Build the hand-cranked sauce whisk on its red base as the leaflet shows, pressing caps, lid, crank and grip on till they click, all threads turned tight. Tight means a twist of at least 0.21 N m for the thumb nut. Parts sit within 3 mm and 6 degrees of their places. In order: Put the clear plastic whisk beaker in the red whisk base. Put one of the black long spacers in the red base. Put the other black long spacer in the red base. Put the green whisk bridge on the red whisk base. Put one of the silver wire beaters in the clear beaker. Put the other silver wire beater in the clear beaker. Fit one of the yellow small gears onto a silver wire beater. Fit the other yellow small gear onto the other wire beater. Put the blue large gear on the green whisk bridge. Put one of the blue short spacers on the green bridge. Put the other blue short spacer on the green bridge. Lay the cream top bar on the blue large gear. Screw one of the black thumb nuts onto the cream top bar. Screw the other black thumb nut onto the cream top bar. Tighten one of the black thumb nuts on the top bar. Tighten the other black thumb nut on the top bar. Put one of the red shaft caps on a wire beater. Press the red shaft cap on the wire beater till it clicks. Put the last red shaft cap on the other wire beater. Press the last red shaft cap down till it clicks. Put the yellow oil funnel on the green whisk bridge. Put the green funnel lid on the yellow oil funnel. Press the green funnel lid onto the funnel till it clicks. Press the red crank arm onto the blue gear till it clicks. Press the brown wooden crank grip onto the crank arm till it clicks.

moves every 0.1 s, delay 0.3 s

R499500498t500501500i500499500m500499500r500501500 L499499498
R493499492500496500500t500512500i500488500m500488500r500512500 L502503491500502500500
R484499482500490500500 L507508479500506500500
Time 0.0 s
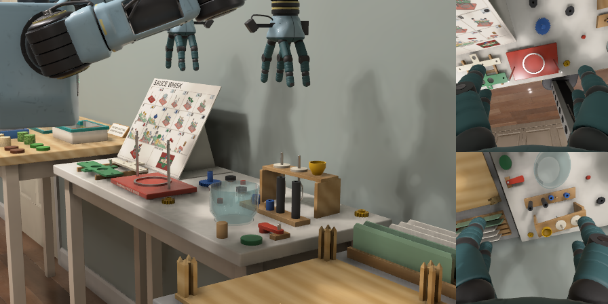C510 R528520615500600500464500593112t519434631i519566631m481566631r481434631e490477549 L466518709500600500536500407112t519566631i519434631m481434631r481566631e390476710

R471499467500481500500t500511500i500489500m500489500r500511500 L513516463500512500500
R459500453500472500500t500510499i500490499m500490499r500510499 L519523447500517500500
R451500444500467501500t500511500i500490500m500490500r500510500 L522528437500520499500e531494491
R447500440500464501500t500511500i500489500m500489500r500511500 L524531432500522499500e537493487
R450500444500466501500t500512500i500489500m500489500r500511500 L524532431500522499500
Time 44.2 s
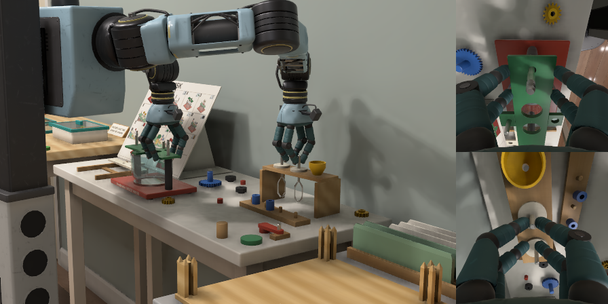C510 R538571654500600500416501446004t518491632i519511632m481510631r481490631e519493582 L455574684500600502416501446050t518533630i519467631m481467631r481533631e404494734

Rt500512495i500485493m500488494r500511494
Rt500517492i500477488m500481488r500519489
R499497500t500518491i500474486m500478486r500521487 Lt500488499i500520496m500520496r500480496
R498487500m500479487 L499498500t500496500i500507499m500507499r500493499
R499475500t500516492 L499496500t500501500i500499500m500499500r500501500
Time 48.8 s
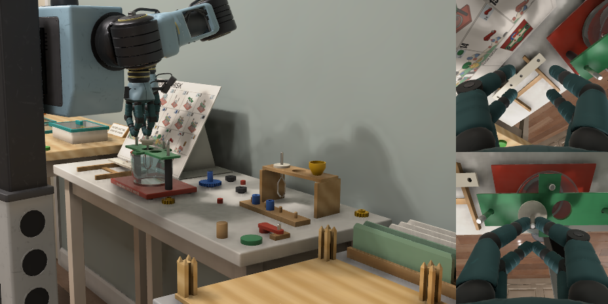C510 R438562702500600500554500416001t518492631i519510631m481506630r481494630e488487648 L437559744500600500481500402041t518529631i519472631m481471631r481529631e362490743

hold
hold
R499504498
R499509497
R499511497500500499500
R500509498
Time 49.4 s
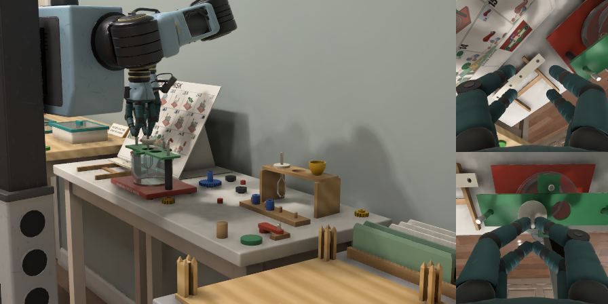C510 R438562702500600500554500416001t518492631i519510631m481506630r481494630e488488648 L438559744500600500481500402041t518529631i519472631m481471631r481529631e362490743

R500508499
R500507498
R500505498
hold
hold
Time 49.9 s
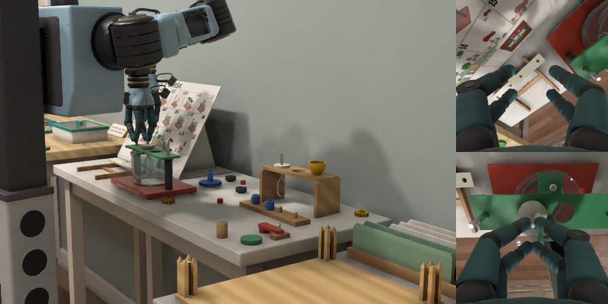C510 R438566702501600500554499416001t518492631i519510631m481506630r481494630e488489649 L438559744500600500481500402041t518529631i519472631m481471631r481529631e362490743

R500498499t500506498i499489495m500493497r500506497
R500496499t500502499i500496498m500498499r500502499
R500492499t500499500i500501500m500501500r500499500
R500488498t500497500i500503500m500503500r500497500
R502480497t500495500i500505500m500505500r500495500
R506475495500501500500t500491499i500508499m500508500r500492500
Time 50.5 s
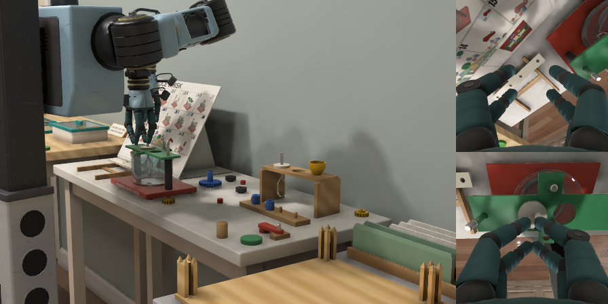C510 R438566702501600500554499416003t518492632i519511631m481506630r481493630e488489648 L438559744500600500481500402041t518529631i519472631m481471631r481529631e362490743

R518479491500504500500t500494500i500504500r500493501
R531488485500508500500t500497500m500505501
R547496478500511500500m500503501
R558500472500513500500i500499500e537493461
R564501469500514500500r500499500e538494454
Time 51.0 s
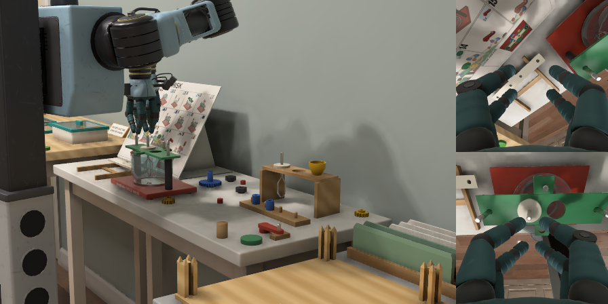C510 R441558700501600500552499415018t518483631i519517631m481514631r481486631e493485644 L437559744500600500481500402041t518529631i519472631m481471631r481529631e362490743

R567500467500515500500m500501500e535496451
R567500467499516500500e532499449
R568500467499516500500e527501448
R568501468499515500500e523503447
R568501468500515500500e518504449
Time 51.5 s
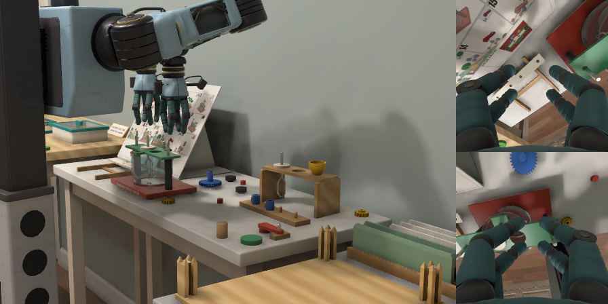C510 R468558688500600501533501406017t518483632i519517631m481516631r481484631e509483623 L438559743500600500481500402041t518529631i519472631m481471631r481529631e362490743

R568501468500515499500
R568501467499516499500
R568501468499516499500
R566501469499515500500
R558501472500513499500
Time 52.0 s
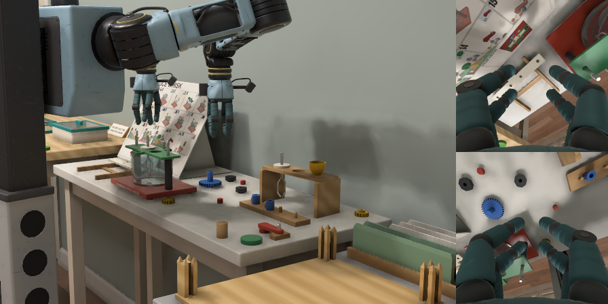C510 R498558675500600501510501400017t518483632i519517631m481517631r481484631e518484600 L438559743500600500481500402041t518529631i519472631m481471631r481529631e362490743

R547503477500511499500
R531508485
R517513492499504499500
R506511497
hold
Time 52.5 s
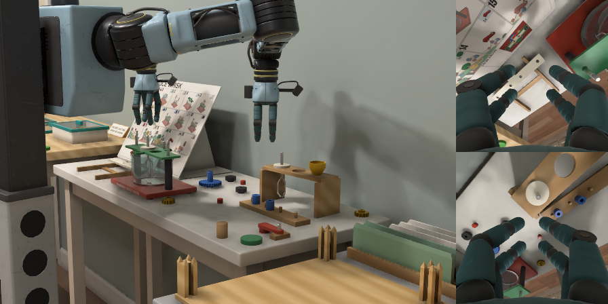C510 R524559663499600501489501401017t518483632i519517631m481517631r481484631e519488587 L438559743500600500481500402041t518529631i519472631m481471631r481529631e362490743

R499501499
hold
hold
hold
hold
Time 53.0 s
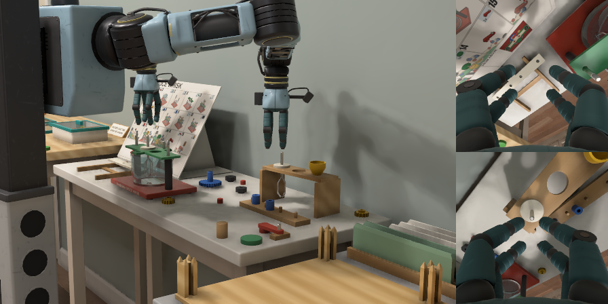C510 R527563662500600500487500401017t518483632i519517631m481517631r481484631e519489587 L438559743500600500481500402041t518529631i519472631m481471631r481529631e362490743

R499499500
hold
hold
R499500500
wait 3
R498508499e500500503
R497517499e501504505
R497522499e501506505
R498519499t500506500i500494500m500494500r500505500e501506504
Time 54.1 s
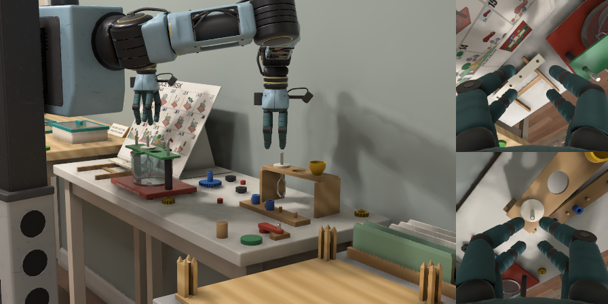C510 R526563662500600500487500401017t518483632i519517631m481517631r481484631e519489588 L438559743500600500481500402041t518529631i519472631m481471631r481529631e362490743

R499512499501500500500
Rt500506500i500494500r500505500
Rt500506500i500494500m500494500r500505500
R499500499t500506500i500494500m500494500r500505500
Rt500501499i500499499m500494500r500505500
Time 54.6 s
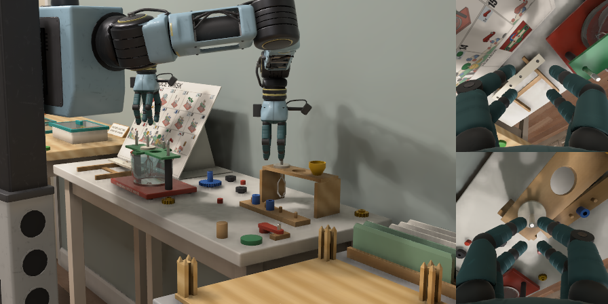C510 R526571662500600500487500401008t518488632i519512631m481512631r481487631e519491589 L438559743500600500481500402041t518529631i519472631m481471631r481529631e362490743

Rr500505500
Rt500507497i500491496m500495497r500505498
Rt500513495i500482492m500486492r500513493
Rt500518492i500474487m500478487r500521487
R499497499t500518492i500473486m500478487r500521487
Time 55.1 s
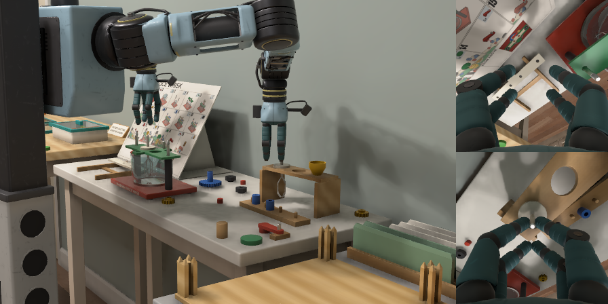C510 R526571662500600501487501401004t518490631i519511632m481507632r481493632e519491589 L438559743500600500481500402041t518529631i519472631m481471631r481529631e362490743

R499487499
R500475499
R500465499t500517491
R499459499
R499456500
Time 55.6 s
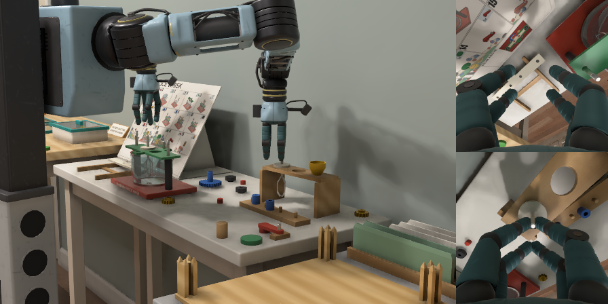C510 R526569662500600501487501401000t518493631i519510632m481505630r481495630e519490588 L438559743500600500481500402041t518529631i519472631m481471631r481529631e362490743

R499455500
R497458500499499501500e496484500
R492463501499498501500
R481474506500493500500
R467484511500488500500
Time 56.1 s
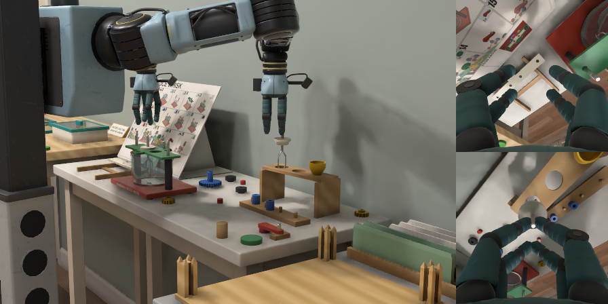C510 R526550662500600501487501401000t518493631i519510632m481505630r481495630e518484586 L438559743500600500481500402041t518529631i519472631m481471631r481529631e362490743

R451492517500481500500
R440495521500477500500
R432496524500475500500
R430496524500474501500e494489539
R429496524500474501500e491488542
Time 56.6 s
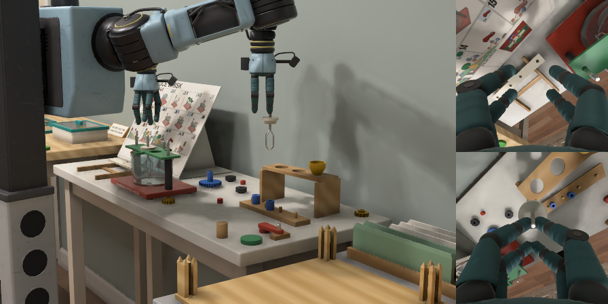C510 R513541667500600501504500400000t518493631i519510632m481505630r481495630e517480591 L438559743500600500481500402041t518529631i519472631m481471631r481529631e362490743

R430496524500474501500e487488546
R430496524500474501500
R430496524500474501500
R430495524501474501500
R431495523501474501500
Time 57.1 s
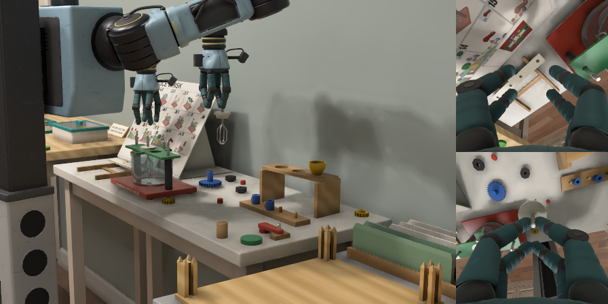C510 R483539677501600500543499410000t518493631i519510632m481505630r481495630e512474610 L438559743500600500481500402041t518529631i519472631m481471631r481529631e362490743

R437496521501477501500
R447498517501481501500
R464505512501487501500
R479514506501492501500
R491529502e496511511
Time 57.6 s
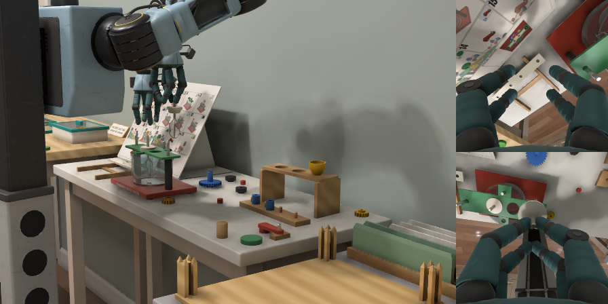C510 R453538688501600499573499432000t518493631i519510632m481505630r481495630e500473631 L438559744500600500481500402041t518529631i519472631m481471631r481529631e362490743

R498540499e499514509
R500546499
R500545499
R499537499
R500527498t501516492i500473485
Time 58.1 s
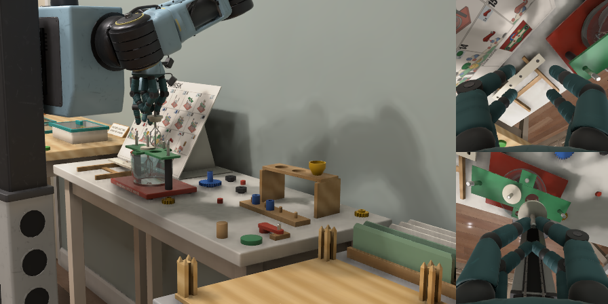C510 R445548690500600500580500439000t518493631i519510632m481505630r481495630e497478637 L438559743500600500481500402041t518529631i519472631m481471631r481529631e362490743

R500514498
hold
hold
R500500499
hold
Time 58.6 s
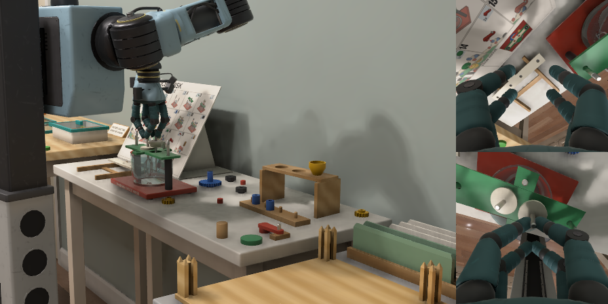C510 R445562690500600500579500439000t519493631i519510632m481505630r481495630e497483639 L438559744500600500481500402041t518529631i519472631m481471631r481529631e362490743

hold
hold
R500499498
hold
R501499498
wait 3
R498504498499500499500
R497508498497500499500
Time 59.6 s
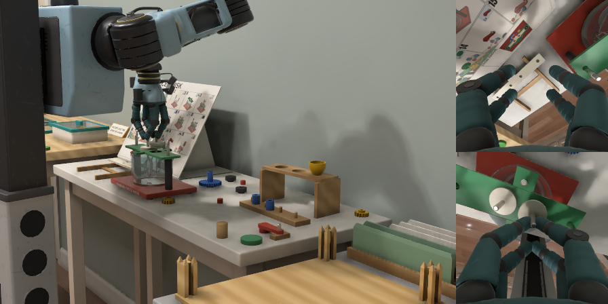C510 R446562690500600500579500439000t519493631i519510632m481505630r481495630e498483639 L438559744500600500481500402041t518529631i519472631m481471631r481529631e362490743

R497510498
R499509499
R500508498
R500507498
R500505498
Rt499515492i501473484
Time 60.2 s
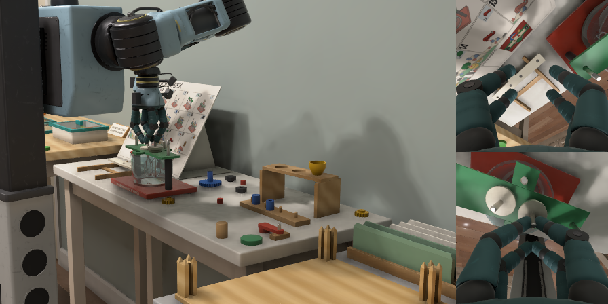C510 R445565690501600497579498439000t519493631i519510632m481505630r481495630e496485641 L438559744500600500481500402041t518529631i519472631m481471631r481529631e362490743

hold
hold
R500499499t500508496i501485493m500489494r500511494
R500497499t501500500i500501500m500499500r500499500
R500493499t501498500i500503500m500502500r500498500
R500488498t500497500i500504500m500504500r500496500
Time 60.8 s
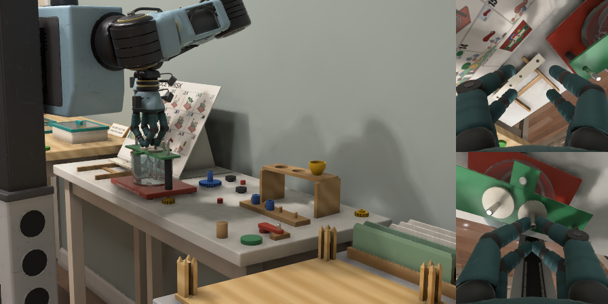C510 R445567690501600498579498439000t518493631i519510632m481505630r481495630e496486641 L438559744500600500481500402041t518529631i519472631m481471631r481529631e362490743

R502480498t500491500i500508500m500509500r500492500
R506474497t500497500i500502500m500504500r500498500
R517478496t500488499i500511499m500514500r500488500
R530486494i500507499r500490500 L501499496500499500500
R546493492501500500500 L503498485500495500500
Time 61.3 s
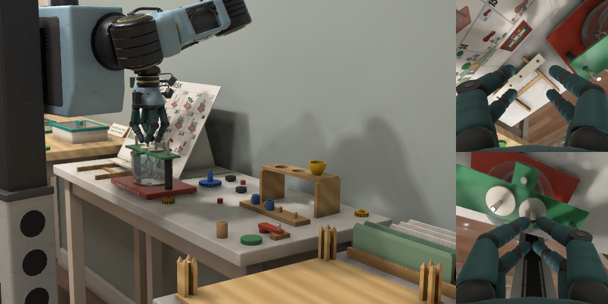C510 R445562690501600498579498439013t519487632i519516632m481511631r481488631e497483639 L438559744500600500481500402041t518529631i519472631m481471631r481529631e362490743

R558496490t500497500r500495500 L506497470500490500500
R566497488e526500462 L510496450500483500500
R569497488e523500461 L513496435500478500500
R568496488501500500500 L515497425500474500500
R566497489 L515498422500472500500
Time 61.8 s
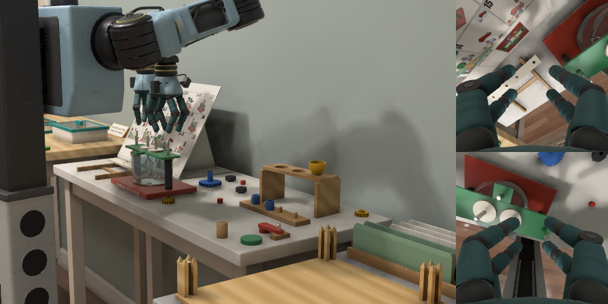C510 R463557688500600499579499439030t519477631i519523631m481523631r481478631e507482626 L439559737500600500489500401041t518529631i519472631m481471631r481529631e365489743

R557497491 L516499421499472500500e551489491
R545500492 L516499421499472500500e556488486
R528506495 L516499421499472500500e559489481
R514511497 L515499421499472499500e561491474
R504510499 L515500421499472499500
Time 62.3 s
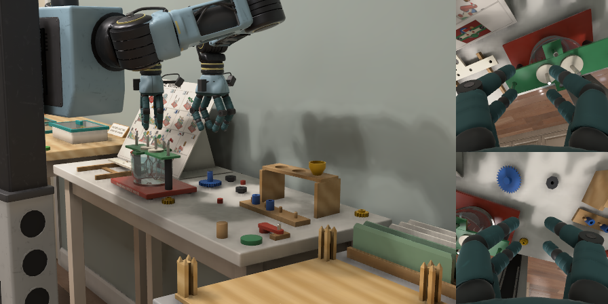C510 R492556684500600500579500439030t519477631i519523631m481523631r481477631e515483612 L446558705500600501528501404041t518529631i519472631m481471631r481529631e384485740

R500505499 L514503423499472499500
R499501499501500500500 L513514430499473499500
L511527440499475499500
L508540459499483500500
L504548477499491499500
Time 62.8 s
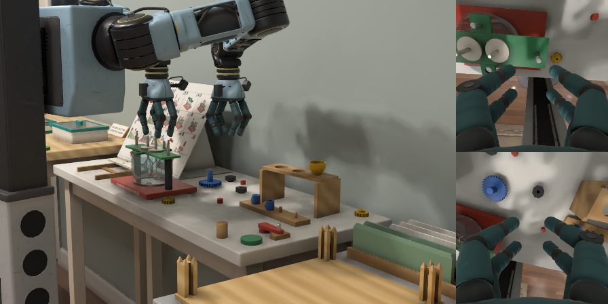C510 R497559683500600499580500439030t519477631i519523631m481523631r481477631e515485611 L453558671500600501566501425041t518529631i519472631m481471631r481529631e411482726

L501552491
L499553498499499499500
L499549500
L499541500e507520493
L499526500
